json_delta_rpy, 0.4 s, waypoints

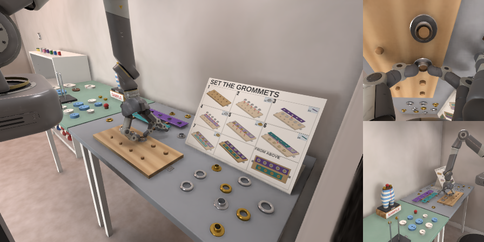R 446 106 27, 3 -26 -97, 99 10 1, 17, tips 0 -22 157, 30 111 167, 0 18 160, -30 113 167. Camera 108 -553 435, 59 70 -41, 77 -64 1

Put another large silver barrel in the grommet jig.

{"arm": {"position": {"x": 0.0, "y": -0.1, "z": -0.3}, "rotation": {"roll": 0.0, "pitch": -0.1, "yaw": 0.0}, "grip": 0.09, "thumb": {"thumb_x": 0.0, "thumb_y": 1.5, "thumb_z": -0.7}, "index": {"index_x": 0.0, "index_y": 3.5, "index_z": -1.7}, "middle": {"middle_x": 0.0, "middle_y": -2.2, "middle_z": -0.8}, "ring": {"ring_x": 0.0, "ring_y": 5.5, "ring_z": -4.3}}}
